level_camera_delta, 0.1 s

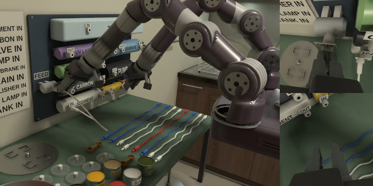R -24 350 1122, -36 76 54, 81 -2 58, 21. L -270 329 977, -68 73 10, 48 34 81, 11. Base. Camera 1398, 2 32 95, 100 -6 0

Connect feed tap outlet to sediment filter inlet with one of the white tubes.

R498501501500500500500 L492501504504505505489
